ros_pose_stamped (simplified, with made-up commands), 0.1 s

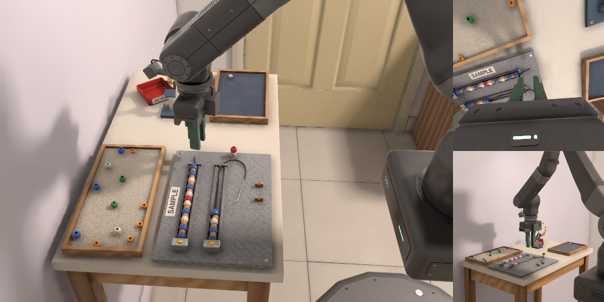R 554 -121 57, 0 0 -100, -21 -98 0, 20. Base. Camera 443 575 637, 6 -75 -66, -100 -7 0
pose: {position: {x: 0.5538, y: -0.1210, z: 0.0574}, orientation: {x: 0.994, y: -0.107, z: -0.001, w: 0.001}}
gripper: {position: 0.0196}
base: {forward: 0.0000, left: 0.0000, turn_left: 0.000}

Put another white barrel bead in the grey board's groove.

pose: {position: {x: 0.6021, y: -0.1090, z: 0.0547}, orientation: {x: 0.995, y: -0.098, z: -0.001, w: 0.001}}
